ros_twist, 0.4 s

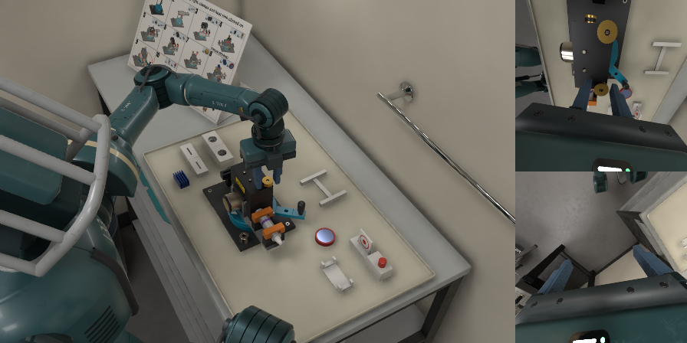R 371 -189 1167, 0 0 -100, 0 100 0, 110. L 374 382 1015, 0 0 -100, 93 37 0, 33. Base. Camera 376 -473 1935, -2 69 -72, 100 3 0

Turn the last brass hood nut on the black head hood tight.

right_twist: {linear: {x: 0.000, y: 0.000, z: 0.000}, angular: {x: 0.00, y: 0.00, z: 0.00}}
right_gripper: {position: 0.110}
left_twist: {linear: {x: 0.000, y: 0.001, z: 0.000}, angular: {x: 0.00, y: 0.00, z: -0.45}}
left_gripper: {position: 0.000}
cmd_vel: {linear: {x: 0.000, y: 0.000}, angular: {z: 0.000}}
